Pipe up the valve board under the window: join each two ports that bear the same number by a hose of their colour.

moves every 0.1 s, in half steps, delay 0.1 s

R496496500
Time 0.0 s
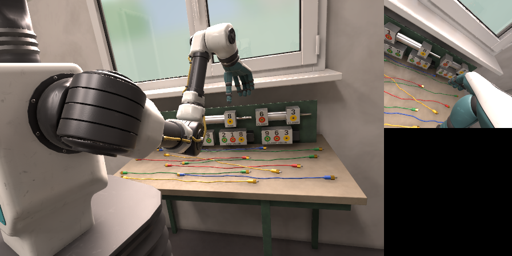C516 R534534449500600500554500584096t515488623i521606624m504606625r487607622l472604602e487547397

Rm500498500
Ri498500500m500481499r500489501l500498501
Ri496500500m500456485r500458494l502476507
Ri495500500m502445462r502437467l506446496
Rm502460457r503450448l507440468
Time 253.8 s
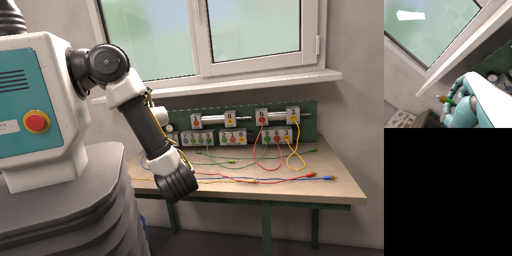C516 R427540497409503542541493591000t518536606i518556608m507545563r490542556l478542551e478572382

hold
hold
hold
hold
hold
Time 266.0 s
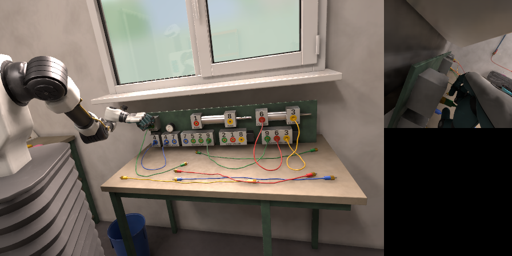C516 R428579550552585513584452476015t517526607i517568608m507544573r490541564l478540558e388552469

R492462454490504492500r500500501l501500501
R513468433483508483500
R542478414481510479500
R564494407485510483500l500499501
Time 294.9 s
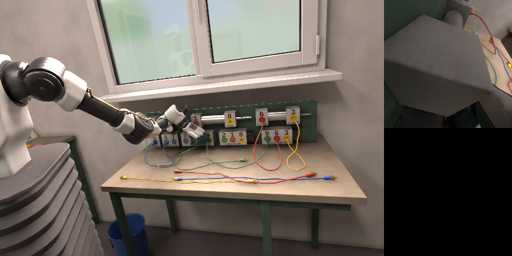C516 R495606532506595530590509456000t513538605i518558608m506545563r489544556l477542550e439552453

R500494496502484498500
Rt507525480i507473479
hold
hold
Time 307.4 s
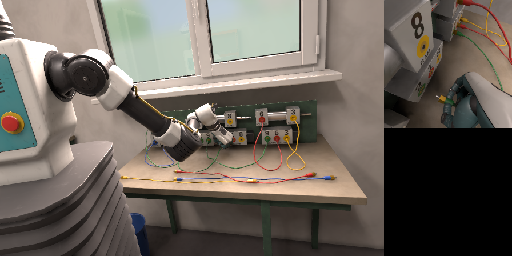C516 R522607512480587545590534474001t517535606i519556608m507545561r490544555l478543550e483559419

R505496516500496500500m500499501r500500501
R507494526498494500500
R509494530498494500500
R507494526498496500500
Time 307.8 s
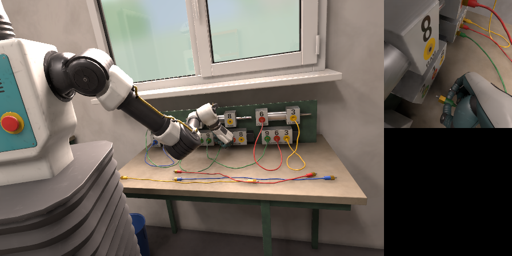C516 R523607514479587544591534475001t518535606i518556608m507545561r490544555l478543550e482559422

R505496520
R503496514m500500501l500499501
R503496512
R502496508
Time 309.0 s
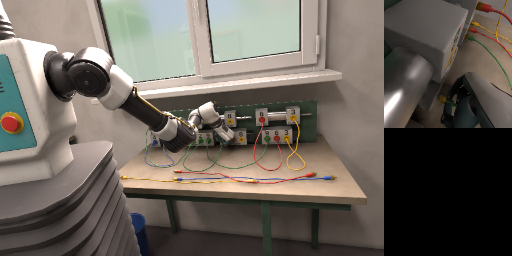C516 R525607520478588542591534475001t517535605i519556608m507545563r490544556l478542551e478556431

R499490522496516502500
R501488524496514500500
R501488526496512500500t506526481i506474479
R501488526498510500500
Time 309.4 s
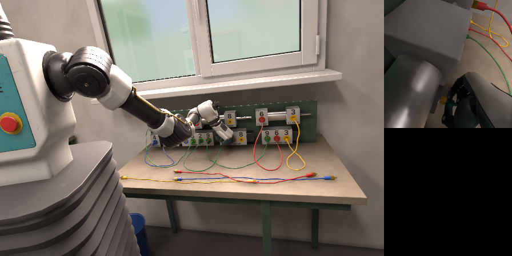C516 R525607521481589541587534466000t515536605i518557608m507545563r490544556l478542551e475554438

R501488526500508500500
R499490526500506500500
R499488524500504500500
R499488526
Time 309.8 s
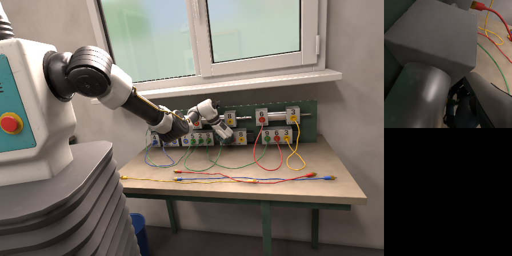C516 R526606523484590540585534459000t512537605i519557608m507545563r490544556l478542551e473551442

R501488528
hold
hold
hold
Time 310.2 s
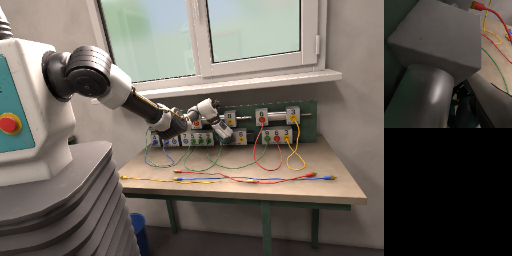C516 R526606523484591539584533456000t511537604i518558608m507545563r490544556l478542551e472550445

R501488520506490498500
R499490514510484496500
R500492510512478497500
R500494506512476497500
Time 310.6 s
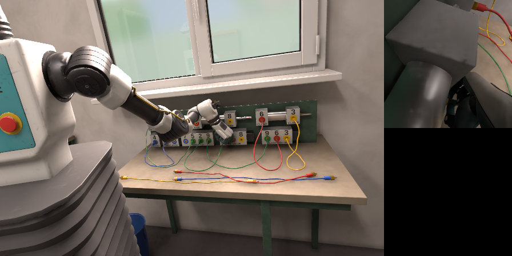C516 R526606523483590541586533462000t512537605i518558608m507545563r490544556l478542551e473551442

R500494502510476498500
R500496498508478498500
R500494500506486498500
hold
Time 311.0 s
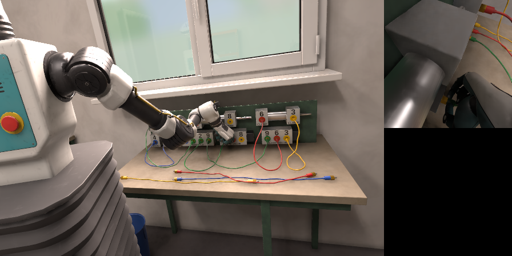C516 R526606523479588543591534476000t514537605i519558608m507545563r490544556l478542551e477555434

hold
hold
R498494498500498502500
R500496492
hold
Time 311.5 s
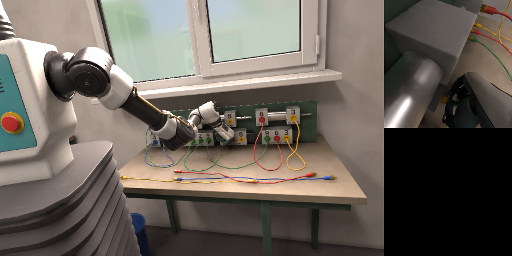C516 R526606522478587543591534478000t515537605i519558608m507545563r490544556l478542551e478555433

R500496492500498500500
hold
hold
R498494498
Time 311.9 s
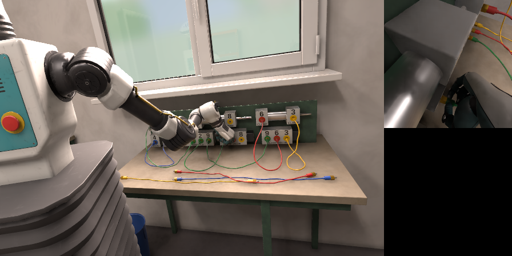C516 R526606522477587543591535479000t515536605i519558608m507545563r490544556l478542551e479555432

hold
Rt505525481i506473477
hold
R498496498
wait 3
Rt505524483i506474478
Rt502513493i503485492
Rt500499500i500499500
Rt500498500i500502500
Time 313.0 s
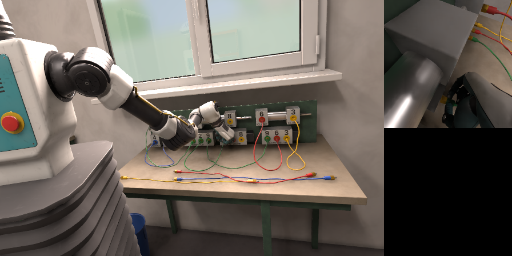C516 R526606522477587543591534478000t515536605i518558608m507545563r490544556l478542551e478555433

Rt500496500i500504500
Rt500490501i499510499m500499503r500498502l501499502
Rt502489502i499510499m500499506r500499504l500499503
Rt502495501i499506499m500500506r500499504l501498506
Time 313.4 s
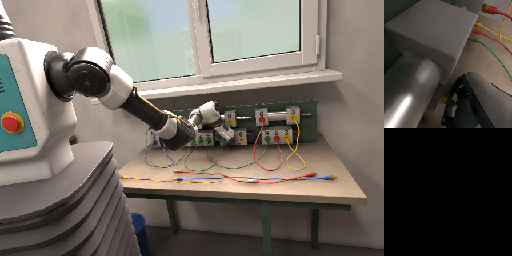C516 R526607522477587543591535479008t515531606i518563609m507545563r490543556l478541551e478555432

R498494498t502500500i500500499m500500506r501497504
R500488494m500500505r501497504l500500503
R504480490i500499500m500499504r500498504l500500502
R507470478m500500503
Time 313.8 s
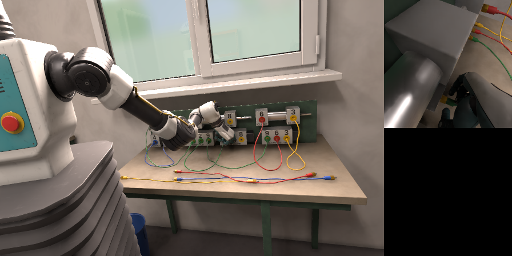C516 R526606522477587543591535479015t517526607i517568607m507544571r490540562l478540557e478555432

R505462468r500501503l501499502
R502466444494500502500r500501501l501500501
R502474420486504505500r500501501l501500501
R510480398478510505500
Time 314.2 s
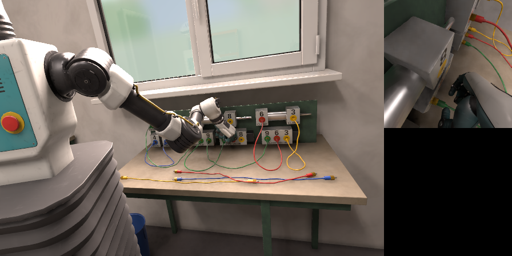C516 R527601518477587543591534478015t517526607i517568608m507544574r490540565l479539559e484555425

R523480385472516501500
R541476382468522495500
R557472386468528489500
R571468395471534485500
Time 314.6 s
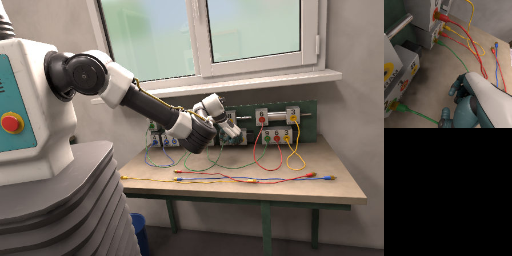C516 R531598495480594529588530464015t517526607i517568608m507544574r490540566l479539559e496550411

R580468399475538481500
R588472408479540477500
R594476412483540473500
R596484414487540473500
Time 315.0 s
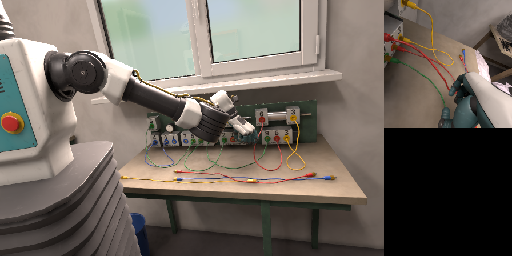C516 R547593475497599515579511440015t517526607i517568608m507544574r490540566l479539559e505540404

R596492414493540474500
R594508414497540474500
R592524414503536474500
R586540416509532476500
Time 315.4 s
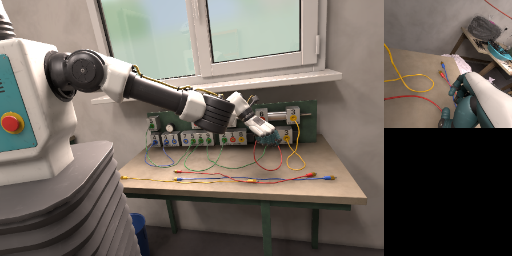C516 R565591460515598508563497422015t517526607i517568608m507544574r490540566l479539559e509534401

R584552418517528479500
R569556427519524481500
R553550442519516485500
R528532465512508491500
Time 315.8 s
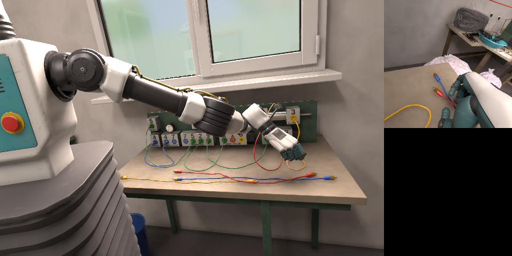C516 R585601443533594511542496409015t517526607i517568608m507544574r490540566l479539559e508536399

R511512484
R498498496502500498500
hold
hold
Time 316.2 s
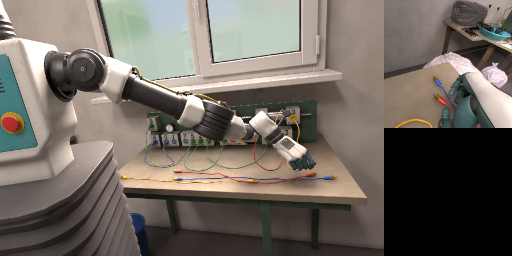C516 R589606439538591515539499408015t517526607i517568608m507544574r490540566l479539559e507538398

R504506496500496502500
R512518493500494502500
R520530491500490502500
R523534489500488502500
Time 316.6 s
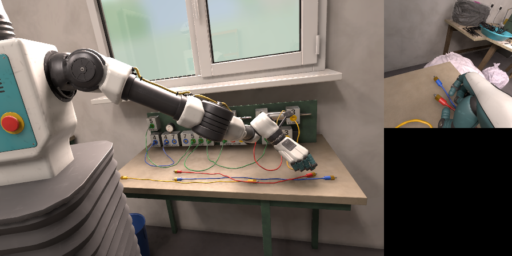C516 R590607438537592516540500408015t517526607i517568608m507544574r490540566l479539559e506539399

R516534491
R506528494500496500500
R498520498
R494512498
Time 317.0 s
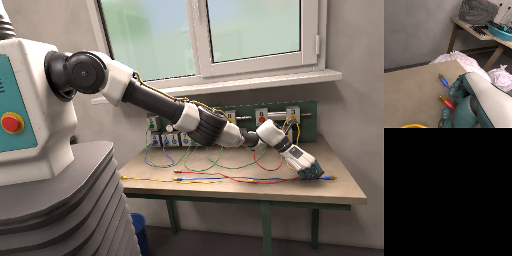C516 R594615437534592518545500411015t517526607i517568608m507544574r490540566l479539559e502544407

hold
hold
hold
Rt500505500i500495500
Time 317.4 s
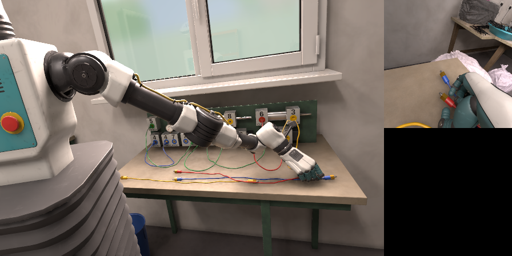C516 R594617436535592518546500411015t517526606i517568608m507544574r490540566l479539559e500545410

hold
hold
R494498500t500502500i500495500
hold
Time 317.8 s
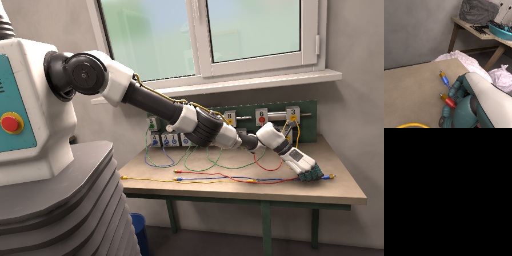C516 R595617436535592518546500411009t517531606i518565608m507544574r490540566l479539559e500545410

Rt500501500i500495500
Rt500502500i500495500
Rt500503500i500495500
Rt501503498i501495498
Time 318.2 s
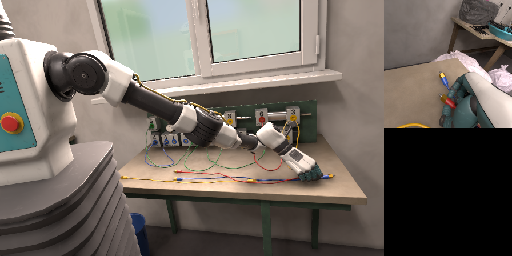C516 R595617436535592518546500411005t517532607i518561608m507544574r490540566l479539559e500545410

Rt502512494i503487493m500500497r500500498l500500498
Rt502520488i504481487r500500497
Rt503521488i504480487m500500497r500500497l500500497
Rm500500497r500500497
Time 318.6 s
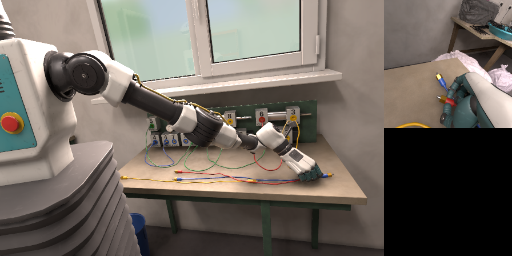C516 R594617436535592518546500411001t517535605i520558607m507544572r490540564l479539558e500545410

Rm500500497r500500497l501501498
Rt504520488m500500497r500500497l501501498
Ri505480487m500500497r500500497l500501498
hold
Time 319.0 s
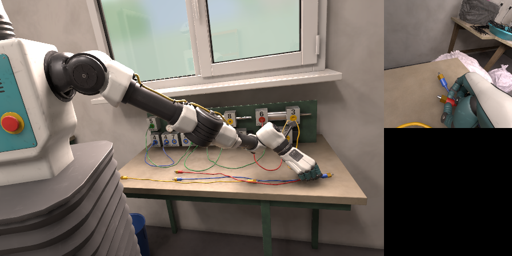C516 R595617437535592518546500411000t517536605i518558607m507544568r490540560l479540555e500545410

R494496498500500500500t504523484i505477483m500500497r500501498l500500498
R494490498496498498500t505526482i506475481m500500497r500501498l500501498
R494484498490496498500t505526481i506474480
R494472498482492495500m500501498r499501499l500501498
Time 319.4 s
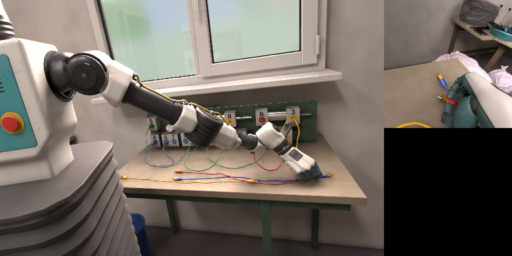C516 R595617437535592517546499411000t517537605i519558607m507544565r490541558l479541552e500545410

R492462500476490495500
R490452500468486493500
R484446499460486490500r500502499
R474434503450484488500
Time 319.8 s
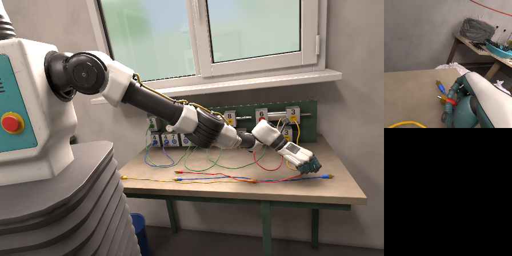C516 R594610436538593503553481417000t517537605i519558608m507545563r490542557l478542551e501546408

R460424508443482485500
R441420515439482485500
R423424523439482485500
R409434532448482488500
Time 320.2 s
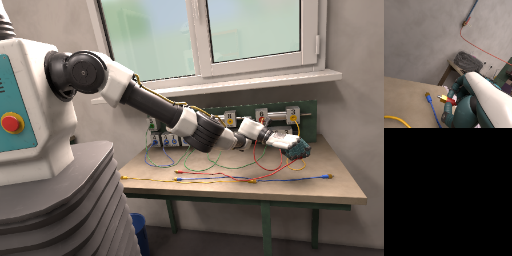C516 R586596437547584474558448438000t517537605i519558608m507545563r490543556l478542551e500547404

R398446542460482490500
R396460549474482497500
R397472556486482503500
R405486564498480510500
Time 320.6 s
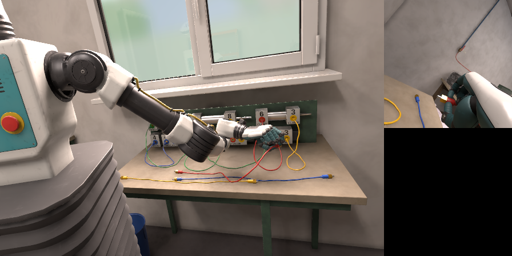C516 R567586445555573461562432460000t517537605i519558608m507545563r490543556l478542551e496552401

R409496572507478518500
R415504576517478527500
R420510579523480533500
R428520583526482537500
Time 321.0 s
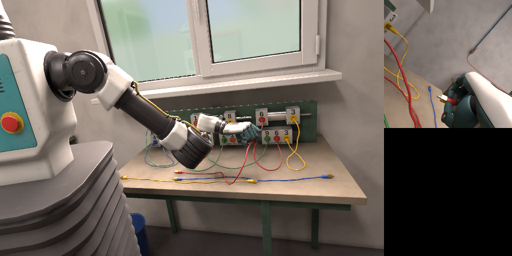C516 R552586458552580471573441466000t517537605i519558608m507545563r490543556l478542551e490558402

R440528585528484541500
R452536590530484545500
R464542595534484548500
R474544595538486548500
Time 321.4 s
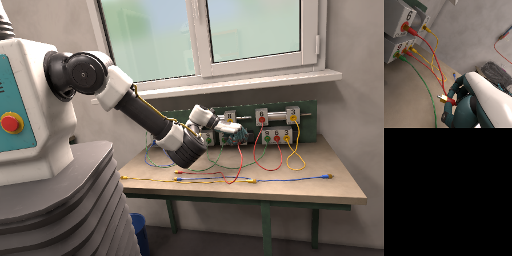C516 R539593475530595492589469467000t517537605i519558608m507545563r490543556l478542551e486560408

R482544595542490548500
R488540596546494548500
R492538592546500546500
R495528572540502538500
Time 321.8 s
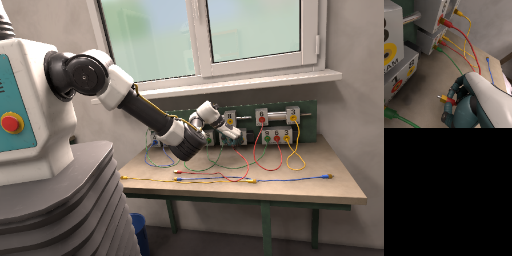C516 R534602496498598519595508471000t517537605i519558608m507545563r490543556l478542551e486558415

R494518552531504529500
R495506524517502517500
R498498508508502506500
hold
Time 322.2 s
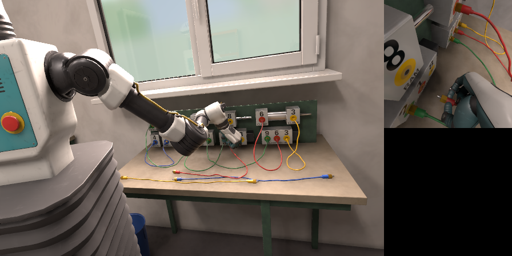C516 R532607508478589540590534474000t517537605i519558608m507545563r490543556l478542551e487555420

hold
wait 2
R502496508502502500500
R505496516
R505496522502504498500
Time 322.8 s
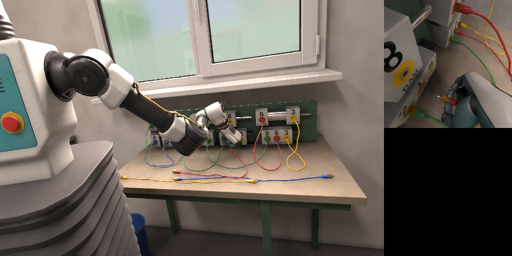C516 R532607509478589541590534473000t517537605i519558608m507545563r490543556l478542551e488555420

R505496524502504498500
R505496522504506498500
R507496522
R505496518502504498500
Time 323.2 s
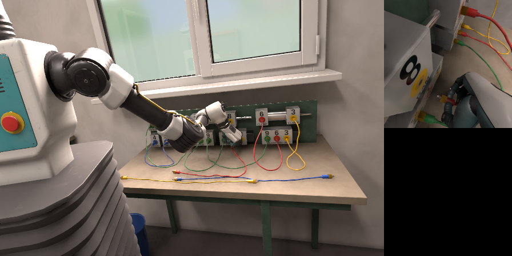C516 R533607513479588542590534472000t517537605i519558608m507545563r490543556l478542551e485554426

R503494514
R501494512
R499496512
R500496508
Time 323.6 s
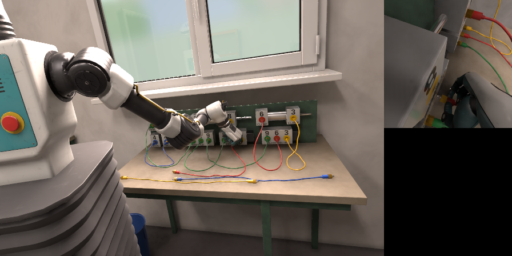C516 R535607517481588544589534470000t517537605i519558608m507545563r490543556l478542551e482553431

hold
hold
hold
R498494504500502500500
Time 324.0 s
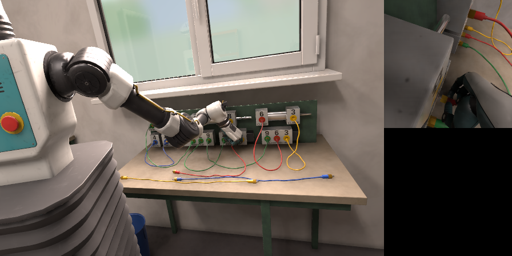C516 R535607518481588544589534470000t516537605i519558608m507545563r490543556l478542551e482553432

R498492510498510500500
R499488516496514502500
R499488520496516502500
R499486522496514502500
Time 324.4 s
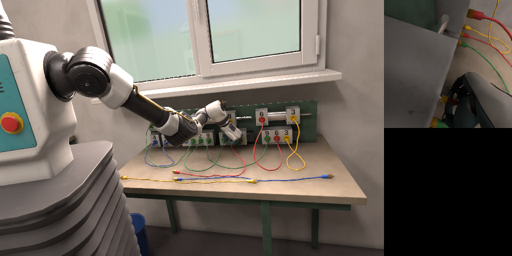C516 R535607518483589543587534465000t515538605i519558608m507545563r490543556l478542551e480552435

R499488524496514500500
R501486526498512500500
R499486528498510500500
R497488524498506500500
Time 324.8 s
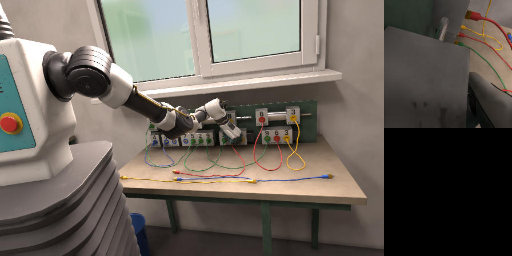C516 R536606520486590541583533455000t513538605i518559608m507545563r490543556l478542551e477548443

R497486526500504500500
R499486528
R499486530
R499486530
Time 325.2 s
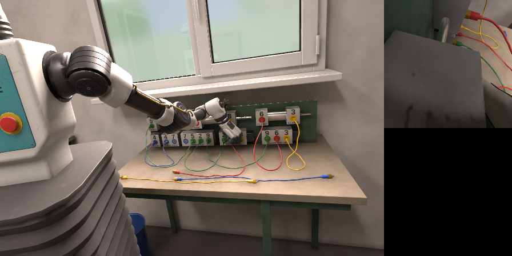C516 R536606521487591540581533451000t511539604i518559608m507545563r490543556l478542551e475545447

hold
R499486530504498498500
hold
Rt511524482i507471479
